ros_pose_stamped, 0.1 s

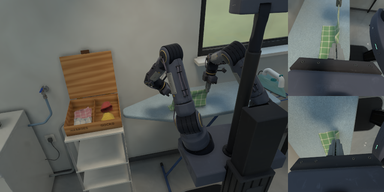R 427 -77 1012, 0 10 -99, -100 -2 0, 2. L 426 140 1020, 1 -76 -65, -100 -1 -1, 2. Base. Camera -673 525 1745, 84 -13 -53, -19 -98 -7
right_pose: {position: {x: 0.4272, y: -0.0773, z: 1.0122}, orientation: {x: -0.712, y: 0.701, z: 0.037, w: 0.035}}
right_gripper: {position: 0.0018}
left_pose: {position: {x: 0.4255, y: 0.1403, z: 1.0200}, orientation: {x: 0.644, y: -0.638, z: 0.302, w: 0.294}}
left_gripper: {position: 0.0019}
base: {forward: 0.0000, left: 0.0000, turn_left: 0.000}

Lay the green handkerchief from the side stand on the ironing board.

right_pose: {position: {x: 0.4146, y: -0.0770, z: 0.9986}, orientation: {x: -0.712, y: 0.700, z: 0.037, w: 0.034}}
right_gripper: {position: 0.0000}
left_pose: {position: {x: 0.4120, y: 0.1409, z: 1.0062}, orientation: {x: 0.645, y: -0.638, z: 0.301, w: 0.294}}
left_gripper: {position: 0.0000}
base: {forward: 0.0001, left: -0.0002, turn_left: 0.000}
